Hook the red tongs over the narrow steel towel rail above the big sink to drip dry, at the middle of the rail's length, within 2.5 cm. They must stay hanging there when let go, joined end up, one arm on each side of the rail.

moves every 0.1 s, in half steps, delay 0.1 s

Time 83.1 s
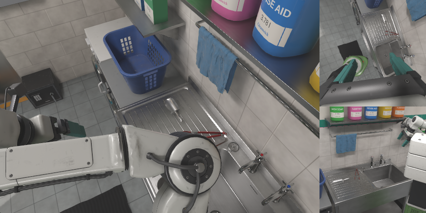C551 R437615321517589542593471524094e508590294

hold
R500502500
R500508500e500508500
R500516500e500516500
R500524500e500524500
R500530500e500532500
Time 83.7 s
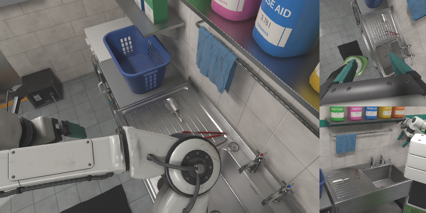C551 R437617322517589542593471524094e508591294

R500538500e500538500
R500544498e500542500
R500550498e500546502
R500548500e500546502
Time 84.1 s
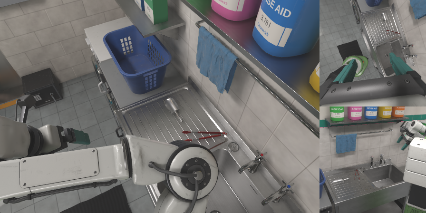C551 R437626321517589542593471524094e508599295

R500544500e500544500
R500544500e500544500
R500542500e500544500
R500542500e500542500
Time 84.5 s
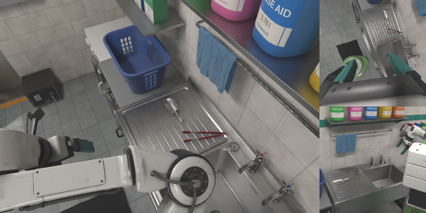C551 R437636321518589542593471524094e509609295

R500538500e500540500
R500536500e500538500
R500536500e500538500
R500538500e500538500
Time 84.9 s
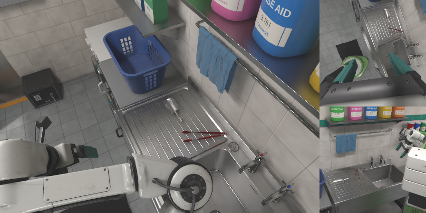C551 R437645322517589542593471524094e509618295

R500538500e500538500
R500538500e500538500
R500538498e500538500
R500538498e500538500
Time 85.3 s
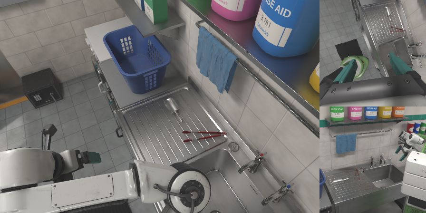C551 R437653322518589542593471524094e509626295

R500538500e500540500
R500538500e500540500
R500538500e500540500
R498538500e500538498
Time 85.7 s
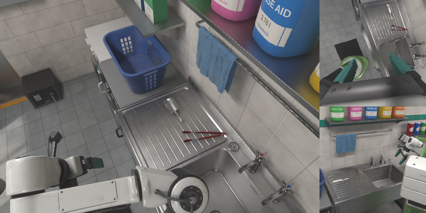C551 R437661321517589542593471524094e509635295

R498540500e500542500
R500542500e500542500
R500544500e500542500
R500542500e500542500
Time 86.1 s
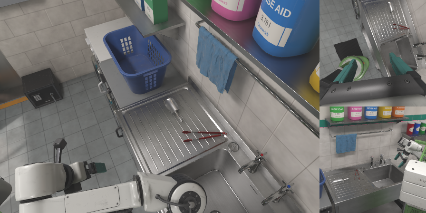C551 R437670321517589542593471524094e509643295

R500540500e500542500
R500540500e500542500
R500542500e500542500
R500540498e500542500
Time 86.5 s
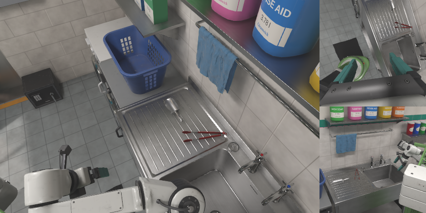C551 R437679322517589542593471524094e509653295

R500540498e500542500
R500540500e500542500
R500540500e500540500
R500536500e500538498
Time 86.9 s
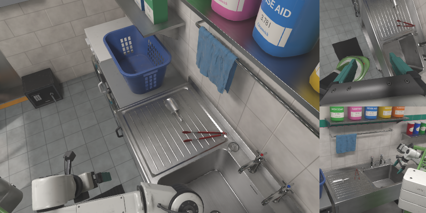C551 R437688321517589542593471524094e509662295

R500530500e497536497
R500522500e498528499
R500514500e500516500
hold
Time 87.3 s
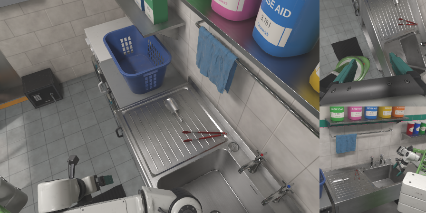C551 R437695321518589541593471524094e508669294

hold
hold
R494498512502498508460
R487494524502496516460
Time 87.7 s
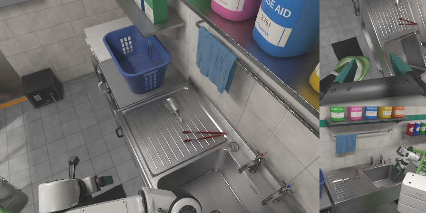C551 R437695322517589542593471524094e508670294

R480490539502494524460
R475486551503490532500
R470480564506488542500
R464476574507486550462
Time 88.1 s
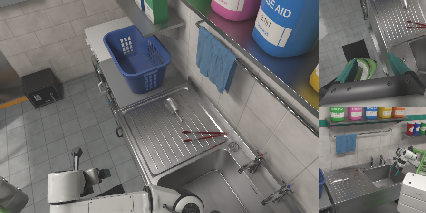C551 R433693329500590543595486528084e511675297

R460472583509484555500
R459468588507484558500
R459466590507484558500
R457466588508484560500
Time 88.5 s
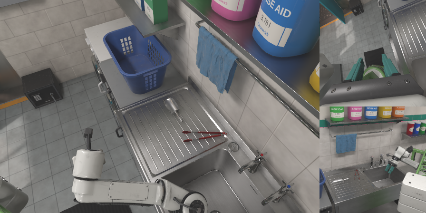C551 R425687347462580545590522538048e515690302

R459466588508484560500
R461468587508486560500
R462476585507490556500
R464486584508494554500
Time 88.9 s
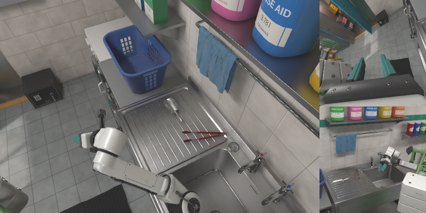C551 R417680366427554542568554549046e512707306

R466502584505500548500
R472520582502508543500
R473538578498516537500
R477552577497524533500
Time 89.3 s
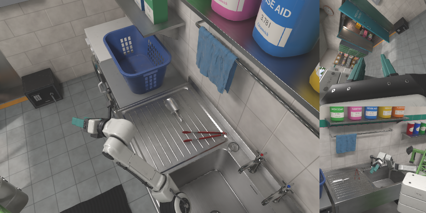C551 R410680384413524544546573551046e504722309

R479562577495528530500
R482568574494530526500
R491568568493530522500
R504566563491532516500
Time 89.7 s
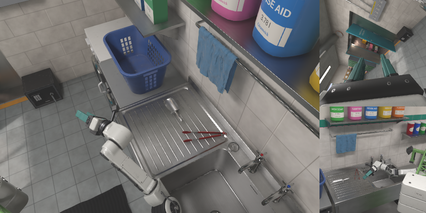C551 R406693400420507559538583541046e495737308

R522560552490536509500
R540554540490538500500
R566548528486540491500
R586542517483540481500
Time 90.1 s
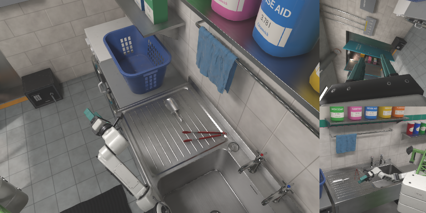C551 R411706412436507577540588525046e487748306

R598536508482542473500
R607534502481542470500e516500500
R614532496478542468500
R616532494478542468500
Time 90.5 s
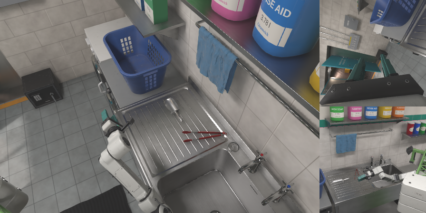C551 R431715414465526590558581499046e489750305

R618528493478542468500
R619528491478542466500
R619528491478542466500
R619528489478542466500
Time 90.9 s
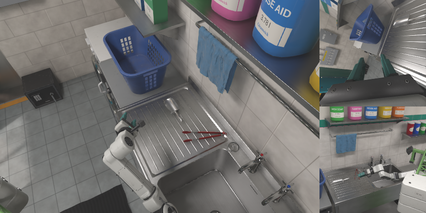C551 R456721413501545589570563467046e494747306

R618528487478542466500e508478506
R618524487478542468500
R614524486478542468500
R613522484478542468500
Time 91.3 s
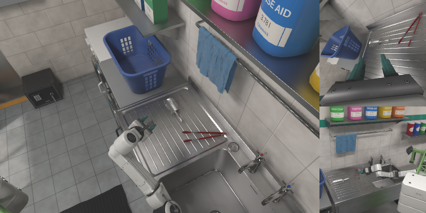C551 R481727410539553575568539438046e497742307

R607522483478540468500
R601520485481538472500
R588516488484532475500
R572512490487526480500
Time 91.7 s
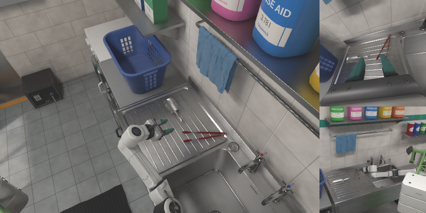C551 R505732407570550551551513415046e498737308

R551508490490520484500
R536506494493514489500
R518502496497506495500
hold
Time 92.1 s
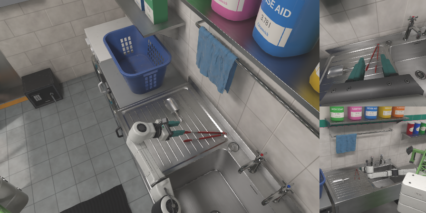C551 R517734405583544535538501408046e496734309

hold
R500500500
hold
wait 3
R498500500e513484503
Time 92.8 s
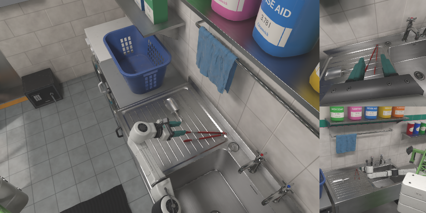C551 R518734405583544534538500407046e496734309

Re527472502
Re531468501
Re527466502
Re525462500
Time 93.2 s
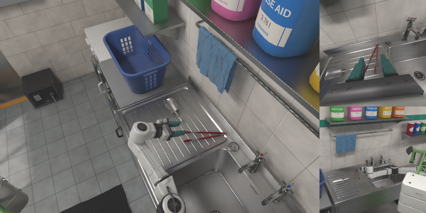C551 R517735405583544534538500407046e501730309

Re523458501
Re516456500
Re512456499
Re512444497
